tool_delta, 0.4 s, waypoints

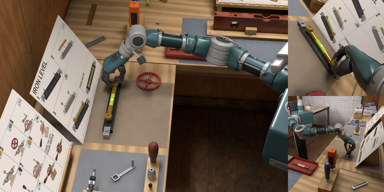R -136 1366 1331, -1 100 1, -94 0 -33, 21, tips 15 28 124, 24 65 125, 6 63 125, -10 40 65, -21 39 58. Base. Camera 1426, -1 74 68, 100 1 0

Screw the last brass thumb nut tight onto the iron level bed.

R501499500501500571484t501514496i499493498m500495498r500500496l501501496 B500500500
